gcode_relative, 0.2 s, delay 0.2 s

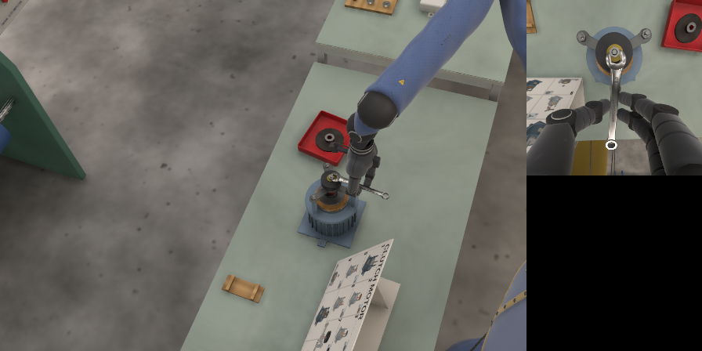R 628 -103 246, 0 0 -100, 9 -100 0, 8, tips 0 -16 176, 15 15 178, -15 14 178. Base. Camera 239 701 1700, 37 -40 -84, -83 -54 -11

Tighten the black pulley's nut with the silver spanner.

G91 G1 X2.0 Y9.6 Z0.2 A-0.3 B-0.3 C-6.7 S0.0
